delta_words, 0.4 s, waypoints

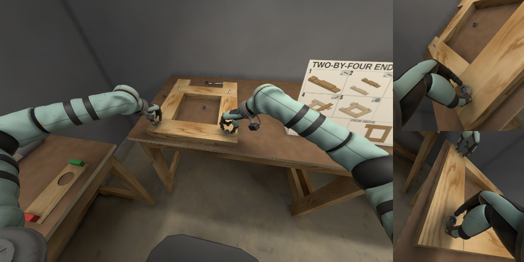R 116 404 375, 1 100 0, -83 1 56, 15, tips 13 20 105, 13 58 106, 5 36 62. L -190 406 436, 1 100 -1, -31 -1 -95, 15, tips 13 -20 105, 12 -59 105, 5 -36 62. Base. Camera 462, -3 74 68, 100 3 0

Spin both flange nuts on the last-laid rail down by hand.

R left 1 down 2 ccw 41 open 1t500499500i500500500m500500500 L down 2 ccw 40 close 1t501500500i500500500m500500500
